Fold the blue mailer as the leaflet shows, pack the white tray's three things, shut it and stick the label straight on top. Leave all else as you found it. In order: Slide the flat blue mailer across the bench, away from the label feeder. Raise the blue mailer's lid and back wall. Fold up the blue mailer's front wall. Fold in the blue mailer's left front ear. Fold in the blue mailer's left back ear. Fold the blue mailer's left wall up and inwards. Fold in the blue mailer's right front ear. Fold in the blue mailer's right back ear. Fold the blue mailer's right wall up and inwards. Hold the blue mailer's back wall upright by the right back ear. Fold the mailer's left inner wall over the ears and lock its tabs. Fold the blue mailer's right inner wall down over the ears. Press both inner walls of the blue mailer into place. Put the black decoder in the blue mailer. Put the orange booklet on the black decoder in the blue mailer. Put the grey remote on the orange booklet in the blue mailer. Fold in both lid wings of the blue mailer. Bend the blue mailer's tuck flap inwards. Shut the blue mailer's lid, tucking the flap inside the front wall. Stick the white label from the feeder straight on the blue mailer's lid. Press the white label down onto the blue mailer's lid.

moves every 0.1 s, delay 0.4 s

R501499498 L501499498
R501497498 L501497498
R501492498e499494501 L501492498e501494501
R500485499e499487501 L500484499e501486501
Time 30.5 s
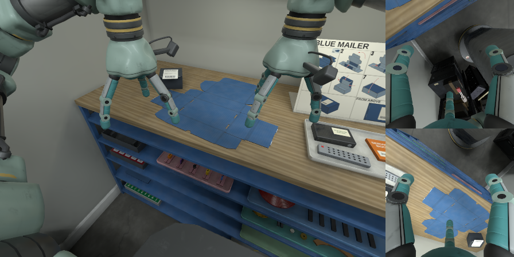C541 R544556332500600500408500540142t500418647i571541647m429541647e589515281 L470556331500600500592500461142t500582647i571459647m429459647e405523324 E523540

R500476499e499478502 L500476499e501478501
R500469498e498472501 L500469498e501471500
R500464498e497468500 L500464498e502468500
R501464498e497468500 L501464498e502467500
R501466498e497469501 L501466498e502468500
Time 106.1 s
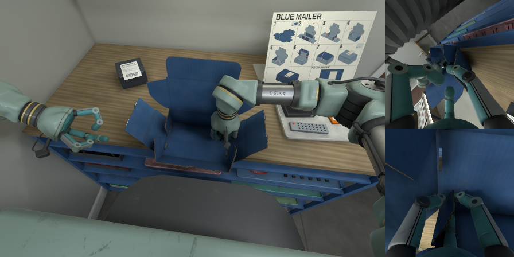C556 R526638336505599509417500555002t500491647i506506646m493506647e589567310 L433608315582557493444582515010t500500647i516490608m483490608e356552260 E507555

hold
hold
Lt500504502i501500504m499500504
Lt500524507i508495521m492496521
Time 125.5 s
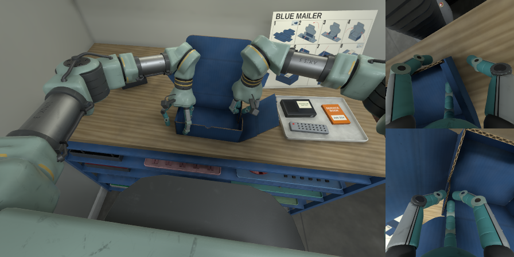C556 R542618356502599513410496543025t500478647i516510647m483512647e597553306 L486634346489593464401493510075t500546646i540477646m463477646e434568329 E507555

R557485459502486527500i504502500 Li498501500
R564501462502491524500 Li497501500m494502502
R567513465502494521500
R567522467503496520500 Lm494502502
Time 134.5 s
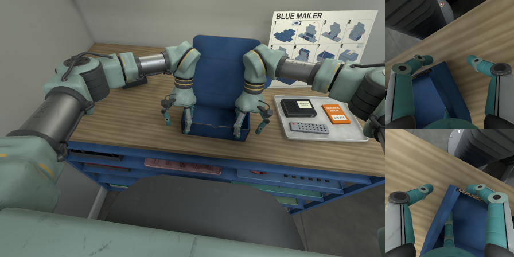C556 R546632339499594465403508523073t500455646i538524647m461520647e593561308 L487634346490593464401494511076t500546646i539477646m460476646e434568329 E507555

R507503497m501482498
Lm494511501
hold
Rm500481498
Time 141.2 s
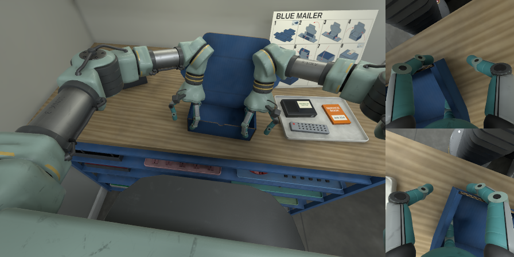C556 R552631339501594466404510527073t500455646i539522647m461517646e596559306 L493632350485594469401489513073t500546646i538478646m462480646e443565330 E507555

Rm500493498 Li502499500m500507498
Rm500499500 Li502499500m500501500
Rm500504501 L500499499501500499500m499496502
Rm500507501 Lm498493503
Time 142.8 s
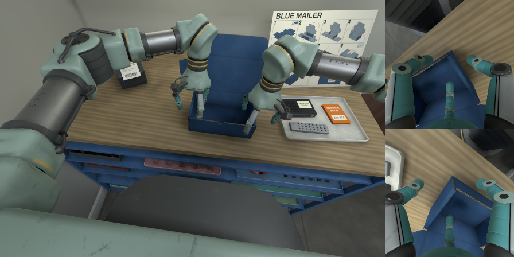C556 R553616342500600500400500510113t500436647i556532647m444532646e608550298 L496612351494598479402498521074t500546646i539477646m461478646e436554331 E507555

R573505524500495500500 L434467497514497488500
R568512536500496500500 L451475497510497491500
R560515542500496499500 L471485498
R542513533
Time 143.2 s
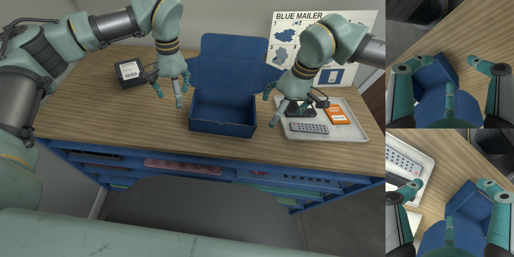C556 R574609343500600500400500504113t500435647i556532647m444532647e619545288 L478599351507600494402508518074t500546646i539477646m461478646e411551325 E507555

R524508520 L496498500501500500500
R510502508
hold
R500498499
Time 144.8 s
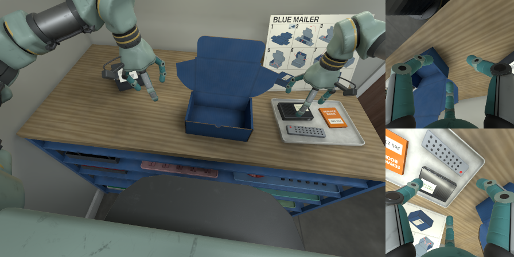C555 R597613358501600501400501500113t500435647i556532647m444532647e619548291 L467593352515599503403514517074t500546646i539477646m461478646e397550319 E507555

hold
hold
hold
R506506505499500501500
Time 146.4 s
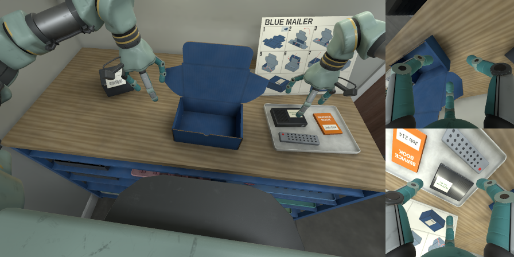C556 R596615357500600500400500499113t500435647i556532647m444532647e618547290 L466593351515599503402514517074t500546646i539477646m461478646e396550318 E507555

R500548502
R500537500
R500522499
hold
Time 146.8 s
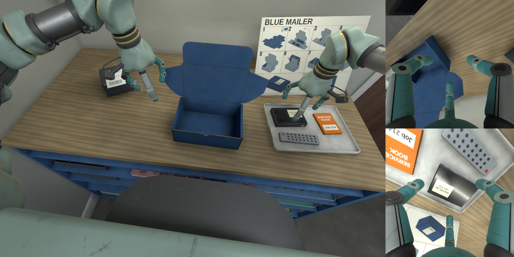C556 R596627359500600500400500499110t500437647i554532647m446531647e616555292 L466593351515599503402514517074t500546646i539477646m461478646e396550318 E507555

hold
hold
hold
Rt500503500i496498500m504498500
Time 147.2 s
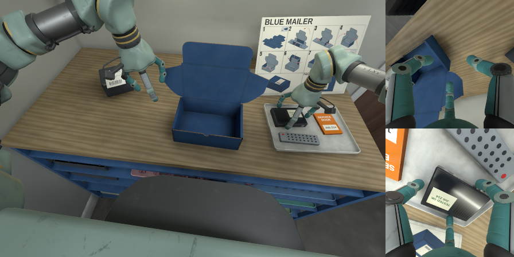C556 R597637359500600500400500499110t500437647i554532647m446531647e615560292 L466593351515599503402514517074t500546646i539477646m461478646e396550317 E507555

Ri496497500
Rt500503500i496497500m504498500
Rt500503500i496497500m504497500
Ri500501500m504497500
Rt500503500i501501500m504497500
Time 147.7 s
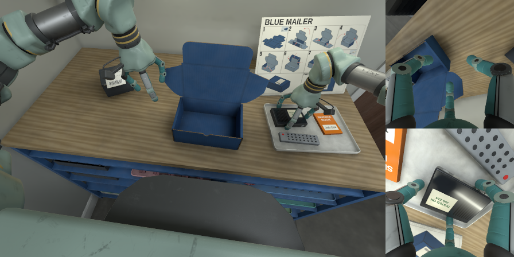C556 R597637359500600500400500499105t500439647i552530647m448530647e615561292 L466593351515599503402514517074t500546646i539477646m461478646e396550318 E507555

Rt500503500m501500500
Rt500503500m500501500
Rt500503500
Rt500501500i496498500m504498500
Rt500506500i488494500m512493499
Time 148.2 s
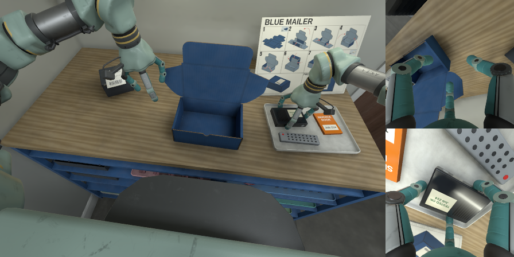C556 R597637359500600500400500499099t500443647i552530646m452527647e615561292 L466593351515599503402514517074t500546646i539477646m461478646e396550318 E507555

Rt500512499i482490499m518489498
R499495499t500513499i481490499m518490498
R499475498t500513499
R496453496m518491498
R487441485i483491499
R475441472500502500500
R463453458500503500500
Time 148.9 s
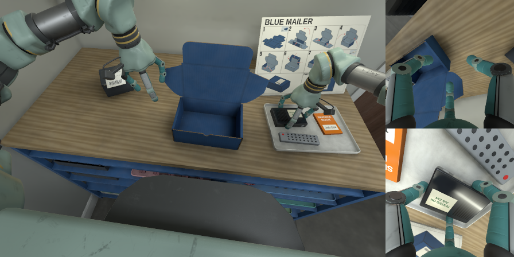C556 R597637359500600500400500499093t500446646i549528647m454526646e615560292 L466593351515599503402514517074t500546646i539477646m461478646e396550318 E507555

R455464450500504500500
R450473447500504500500
R446478448499504500500
R438483458499504500500
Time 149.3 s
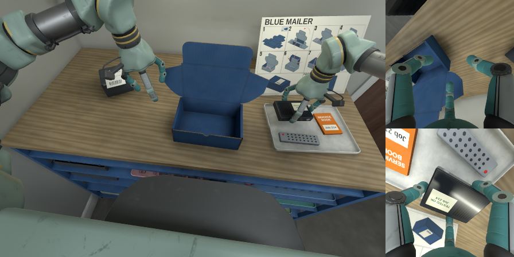C556 R594623356500600500400500500093t500446646i549528647m454526646e618552289 L466593351515599503402514517074t500546646i539477646m461478646e396550317 E507555

R432487471499504500500
R426492489499504501500
R424496503500504501500
R423498512500504501500
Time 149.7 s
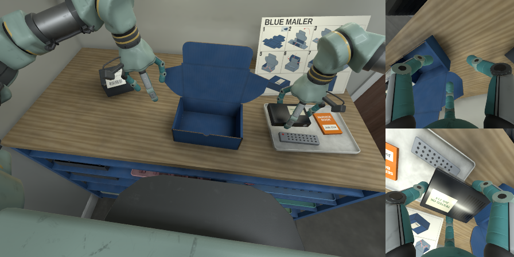C556 R577613339501600501400500504093t500446646i549528647m454526646e622547286 L466593351515599503402514517074t500546646i539477646m461478646e396550318 E507555

R423499516500504500500
R423499517500504500500
R424500518500504500500
R424500518500504501500
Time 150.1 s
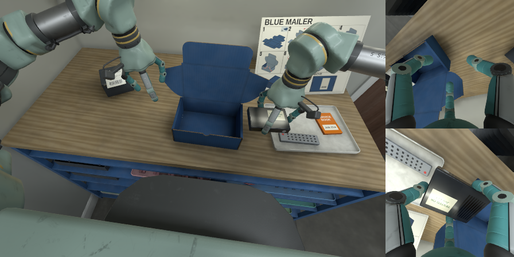C556 R555611336500600500400500509093t500446646i549528647m454526646e611548297 L466593351515599503402514517074t500546646i539477646m461478646e396550318 E507555

R428500517500504501500
R447500512
R469499506
hold
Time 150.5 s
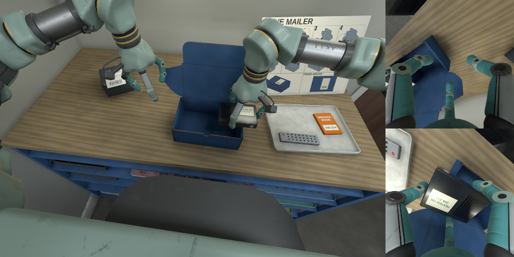C556 R535611341501600500401501513093t500446646i549528647m454526646e596549307 L466593351515599503402514517074t500546646i539477646m461478646e396550317 E507555

hold
hold
hold
R500513499
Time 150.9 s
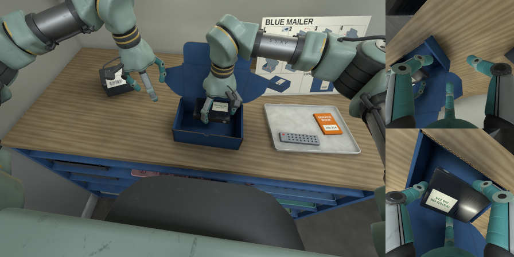C556 R516611345501600499401501516093t500446646i549528647m454526646e579550314 L466593351515599503402514517074t500546646i539477646m461478646e397550317 E507555

R500529499
R501543498
R502547498
R502547499
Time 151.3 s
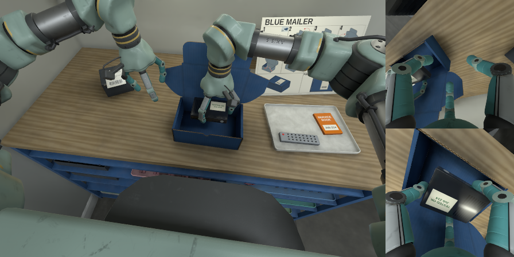C556 R515611346500600500401500516093t500446646i549528647m454526646e578550314 L466593351515599503402514517074t500546646i539477646m461478646e396550318 E507555

R501544498
R501537498
R501528498
R501517499
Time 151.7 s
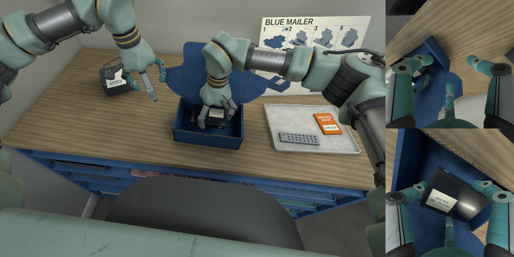C556 R515622346500600500401500516093t500446646i549528647m454526646e578558314 L466593351515599503402514517074t500546646i539477646m461478646e396550317 E507555

hold
hold
hold
hold
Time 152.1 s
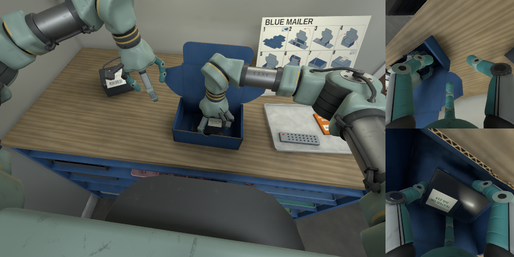C556 R515636346500600500401500516093t500446646i549528647m454526646e577567313 L466593351515599503402514517074t500546646i539477646m461478646e396550317 E507555

hold
Ri483490499m518492498
hold
hold
R502498498
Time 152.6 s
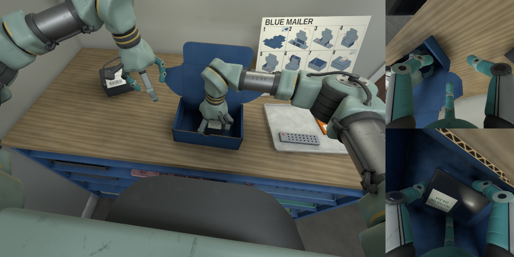C556 R515637346500600500401500516093t500446646i549528647m454526646e577568313 L466593351515599503402514517074t500546646i539477646m461478646e396550317 E507555

hold
hold
R501498499
hold
hold
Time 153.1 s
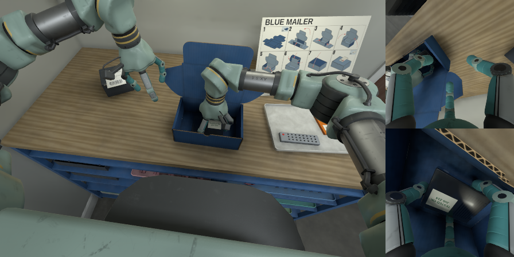C556 R516637345500600500401500516093t500446646i550527646m454526646e577568313 L466593351515599503402514517074t500546646i539477646m461478646e396550317 E507555

Rt500506500i491496500m509495500
Rt500499500i500500501m500500501
Rt500498500i501501500m499501500
Rt500497500i502501500m498501500
Rt500496500i503502500m497502500
Rt500492500i506504500m492505500
Rt500492500i506505500m492505500
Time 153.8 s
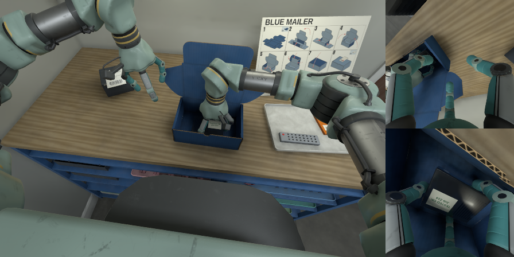C556 R516637346500600500401500516097t500445646i552528647m452527647e577568313 L466593351515599503402514517074t500546646i539477646m461478646e396550317 E507555

Ri502503500
hold
hold
hold
hold
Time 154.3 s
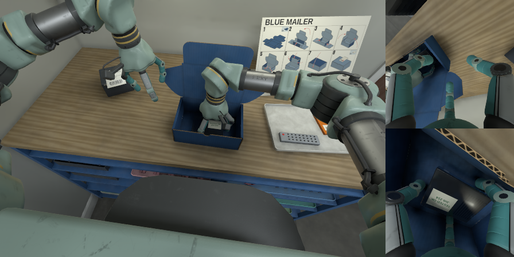C556 R516637346500600500401500516110t500438647i556531647m446531647e577568313 L466593351515599503402514517074t500546646i539477646m461478646e396550318 E507555

R501484498
R501458498
R509435496
R523426492500502500500
R543436486500503500500
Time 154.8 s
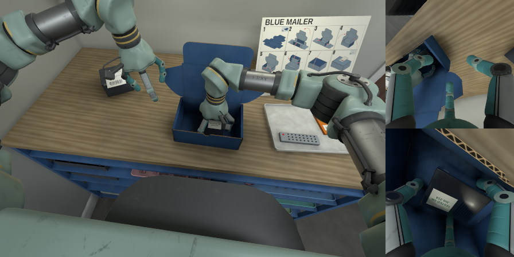C556 R516637346500600500401500516114t500435647i556532647m444532647e577568313 L466593351515599503402514517074t500546646i539477646m461478646e396550318 E507555

R562455480500505500500
R577473475500506500500
R584484473500507500500e572487459
R588490473500507500500
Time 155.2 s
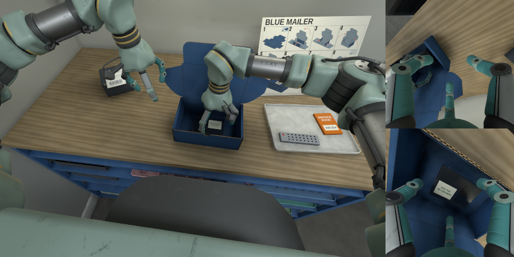C556 R519619345500600500401500517114t500435647i556532647m444533647e584554312 L466593351515599503402514517074t500546646i539477646m461478646e396550317 E507555

R588492475499507500500
R589496482499507500500
R589498493499507499500
R589501506500507499500
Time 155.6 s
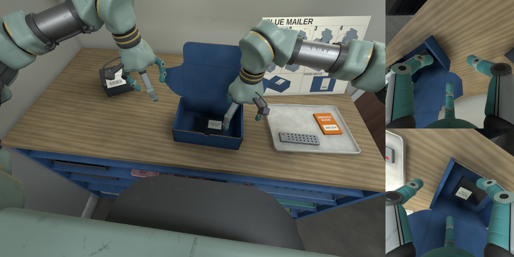C556 R542611338500600501403500523114t500435647i556532647m444533647e606550301 L466593351515599503402514517074t500546646i539477646m461478646e396550318 E507555

R588504517500507499500
R587506525500507500500
R586507528500507500500
R586507529500507499500
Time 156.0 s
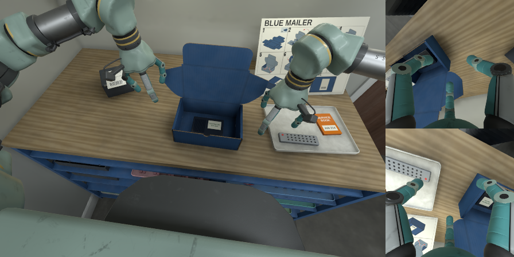C556 R569610334500600500405500530114t500435647i556532647m444533647e623549285 L466594351515599503402514517074t500546646i539477646m461478646e396551318 E507555

R586507529500507499500
R585507529501507499500
R583506528501507499500
R571505524501506499500
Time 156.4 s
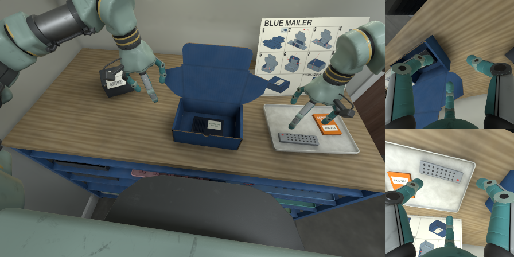C556 R595612342499600500407499537114t500435647i556532647m444533647e628549278 L466594351515599503402514517074t500546646i539477646m461478646e396551318 E507555

R548503516
hold
hold
hold
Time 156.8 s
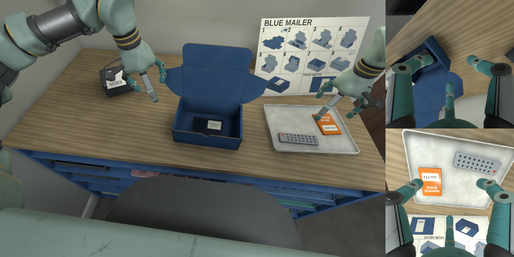C556 R619615350499600500410499543114t500435647i556532647m444533647e627550279 L466594351515599503402514517074t500546646i539477646m461478646e396551318 E507555

hold
hold
R500510499t500506500i495497500m505497500
R500522499i491495500m509495500
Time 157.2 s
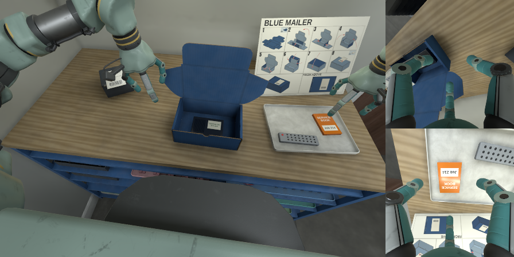C556 R631616354499600500411499546114t500435647i556532647m444533647e624550283 L466594351514599503402514517074t500546646i539477646m461478646e396551317 E507555

R501531499
R501535499i496498500m504498500
R501535499i498499500m502499500
R500535498t500501500
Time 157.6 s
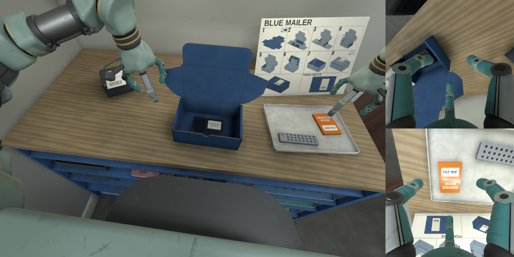C556 R631616354500600500411500546112t500436647i556532647m444532647e624551283 L466594351515599503402514517074t500546646i539477646m461478646e396551318 E507555

R500530498t500503500
R499525498t500502500i498499500m502499500
R499519498t500506500i491495499m509495499
R498514498t500502500i498499500m502498500
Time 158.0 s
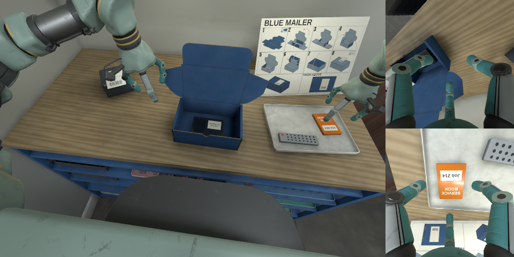C556 R632627354500600500411500546098t500441647i548528647m452528647e623556284 L466594351515599503402514517074t500546646i539477646m461478646e396551318 E507555

R499508499i502501500m498501500
hold
Rm497502500
hold
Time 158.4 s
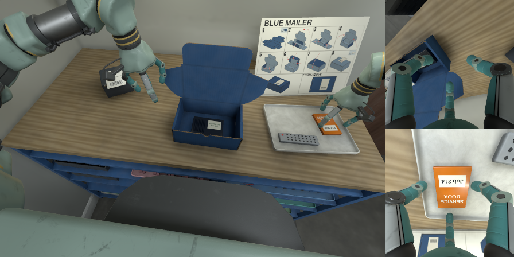C556 R632636354500600500411500546092t500444647i546526647m454526647e621561285 L466594351515599503402514517074t500546646i539477646m461478646e396551318 E507555

hold
hold
hold
R499498498
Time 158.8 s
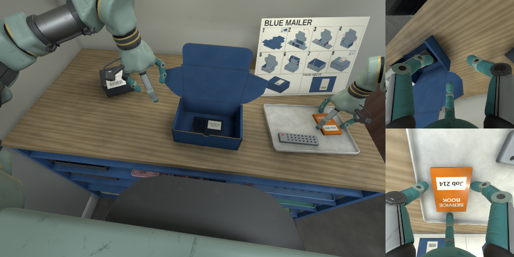C556 R632638354500600500411500546093t500446647i547527647m453527647e621563286 L466594351515599503402514517074t500546646i539477646m461478646e396551318 E507555

R498498498
Rt500499500
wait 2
Rt500504500i496498500m504498500
Rt500505500
Ri496498500m504498500
Rt500505500i496498500m504497500
Rt500505500i496497500m504497500
Rt500505500i496497500m504497500
Rt500501500i499499500m501500500
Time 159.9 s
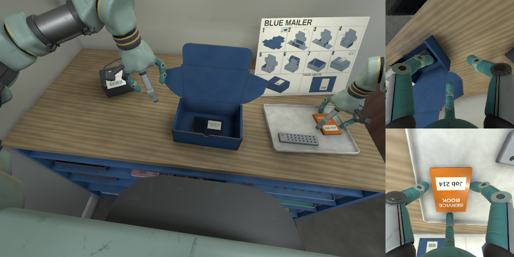C556 R632638354500600500411500546087t500449647i545526647m456526647e621563285 L466594351515599503402514517074t500546646i539477646m461478646e396551318 E507555

Rt500505499i493496499m508496499
Rt500511498i486492497m514492497
Rt500514497i481489496m518489496
R498494498m515491497
R497473498t500513498i484489497
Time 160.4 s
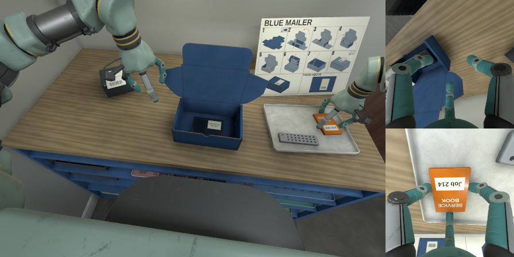C556 R632638354500600500411500546080t500452647i542524647m459524647e621563285 L466594351515599503402514517074t500546646i539477646m461478646e396551318 E507555

R493451496500499500500
R478441490500493500500i485488497
R459445483500486500500
R442459476500480500500
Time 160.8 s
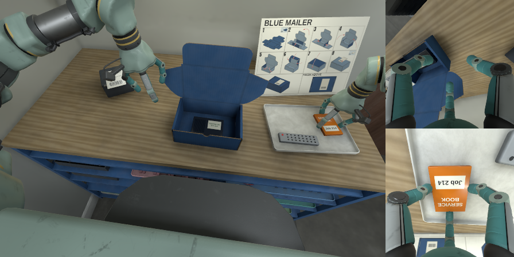C556 R631637354500600500411500546075t500454646i540524646m462522646e621562285 L466594351515599503402514517074t500546646i539477646m461478646e396551317 E507555

R431471472500477500500
R425480470499476500500
R423484469499475500500
R422486469499474500500e496490505 Le501501501
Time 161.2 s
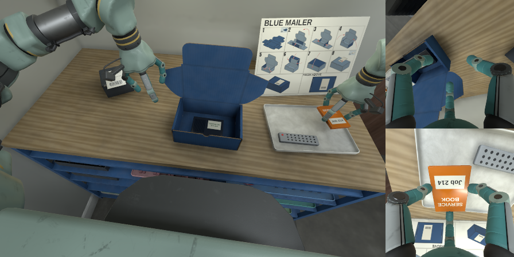C556 R624622351500600501408500539075t500454646i540524646m462521646e625554281 L466594351515599503402514517074t500546646i539477646m461478646e396551318 E507555

R422486469500474500500i485487497m513493498
R421487470499474501500
R421487474499474501500
R420489483499474501500
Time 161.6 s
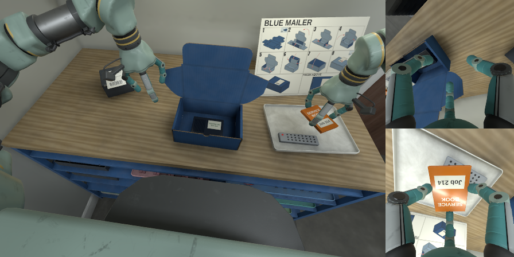C556 R599615342501600500401501511075t500454646i540524646m462521646e628549277 L466594351515599503402514517074t500546646i539477646m461478646e396550318 E507555

R418492493500474500500
R418496503500474500500
R418498511500474500500
R418500515500474501500
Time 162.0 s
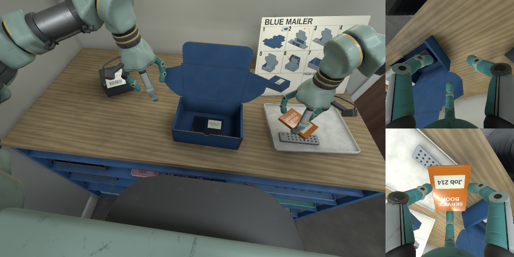C556 R575611334500600500401500483075t500454646i541523646m463522646e624546284 L466593351515599503402514517074t500546646i539477646m461478646e396550318 E507555

R419500518500474501500
R419500518500474501500
R419500519500474500500i484487496m511492497
R419500519500474500500
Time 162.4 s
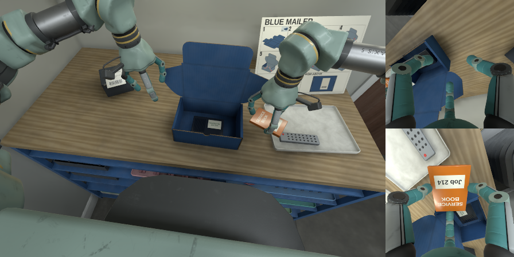C556 R553610336501600500409501460075t500454646i541523646m463522646e613545295 L466593351515599503402514517074t500546646i539477646m461478646e396550318 E507555

R423500518500476500500
R444500512501482501500
R467499506501490501500
hold
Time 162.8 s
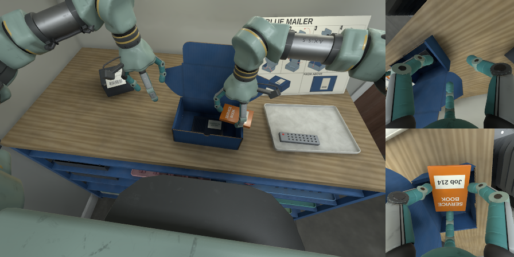C556 R525611343501600500426500433075t500454646i541523646m463521646e587545311 L466593351515599503402514517074t500546646i539477646m461478646e396550318 E507555

hold
hold
hold
R500499499
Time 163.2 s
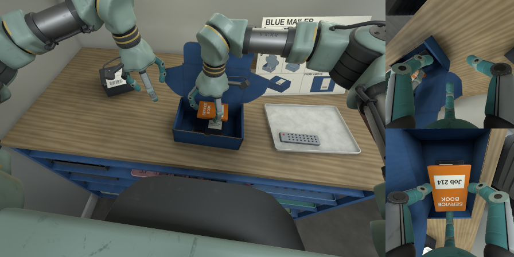C556 R512611346501600500436500423075t500453646i541523646m463521646e575544315 L466593351515599503402514517074t500546646i539477646m461478646e397550317 E507555

hold
R501499499
R502500499
Rt501515498i484486497m510492498
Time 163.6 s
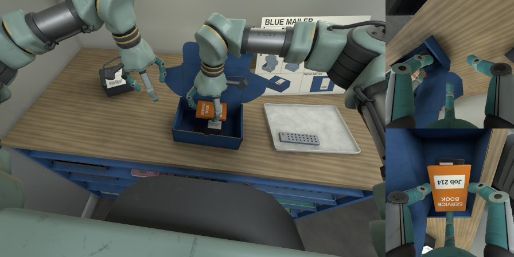C556 R511611346500600500437500423075t500453646i541523646m463521646e574545315 L466593351515599503402514517074t500546646i539477646m461478646e396550318 E507555

hold
hold
hold
R501515499
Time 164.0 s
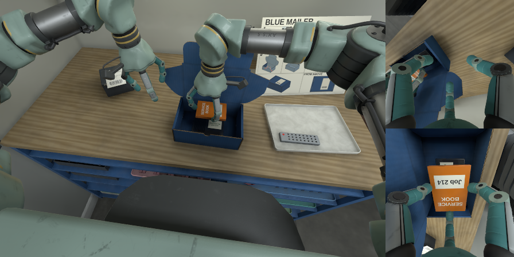C556 R511611346500600500437500423075t500453646i541523646m463521646e574545315 L466593351515599503402514517074t500546646i539477646m461478646e396550317 E507555

R501532499
R501547499
R501550499
R501544499
R501534498t501515497i485486496m509493498
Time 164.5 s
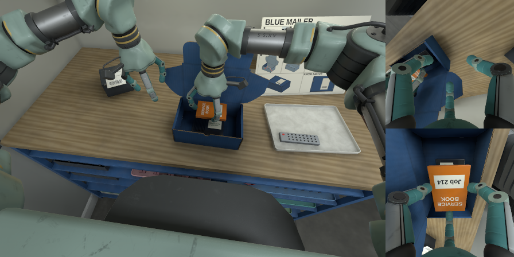C556 R511612346500600500437500423075t500453646i541522647m462521646e574545315 L466593351515599503402514517074t500546646i539477646m461478646e396550317 E507555

R501521498
hold
hold
hold
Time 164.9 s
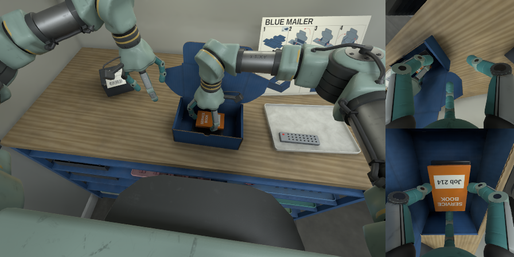C556 R511627346500600500437500423075t500453646i541522647m462521646e573555315 L466593351515599503402514517074t500546646i539477646m461478646e396550317 E507555

hold
Rt501511499i488489498m507495499
Rt500504500i496496500m502498500
Rt500499500i501500500m499500500
